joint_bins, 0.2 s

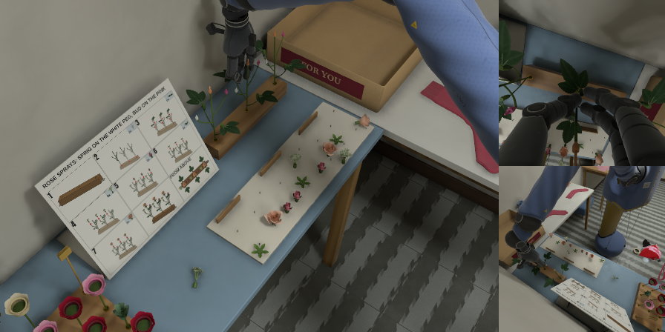R joints -25 129 -58 71 -7 52 -122, 362 -1123 173, -4 -4 -100, -70 -71 6, 0, tips 0 -12 176, 15 11 178, -15 8 177. Torso joints 622. Base. Camera 730 -60 1183, -22 -58 -78, -94 35 0

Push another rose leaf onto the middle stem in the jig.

128 128 128 128 128 128 128 13 128 124 128 128 132 128 128 132 128 128 128 128 128
